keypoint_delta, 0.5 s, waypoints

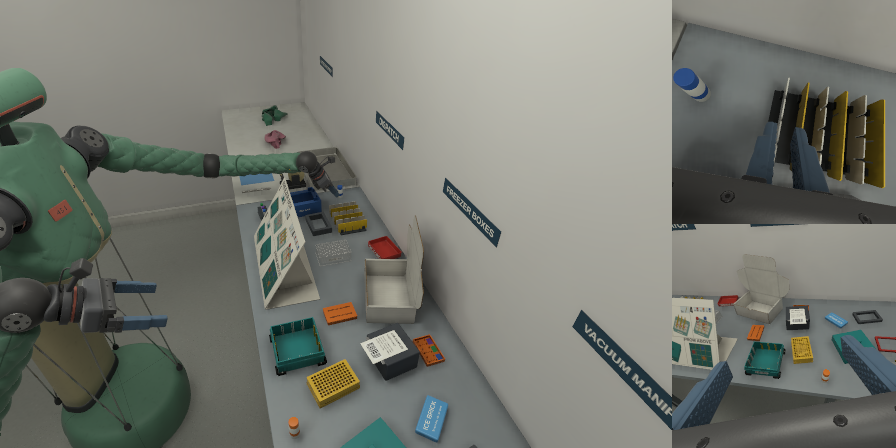R -355 585 545, 80 43 41, 51 -13 -85, 110. L -3 931 1522, 57 81 16, 27 0 -96, 16. Base. Camera 1042, 0 59 81, 100 0 0

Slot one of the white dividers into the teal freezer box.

R499500500500499500500499500 L506508502498500501497500501
